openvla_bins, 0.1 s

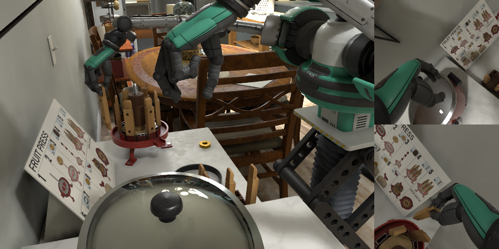R -280 -115 1047, 4 91 41, -82 26 -51, 4, tips 14 36 125, 25 54 126, 6 57 125, -11 43 56, -22 42 51. L 7 -53 506, 4 90 42, 100 -2 -5, 33, tips 15 -23 124, 23 -71 126, 6 -71 125, -10 -40 66, -22 -39 59. Base. Camera 591, -3 -91 -42

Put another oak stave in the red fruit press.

127 124 138 129 151 139 0 128 128 128 128 128 128 128 128 128 128 128 128 128 128 128 128 128 128 128 128 128 89 128 128 128 128 128 128 128 128 128 128 128 128 128 128 128 128 128 128
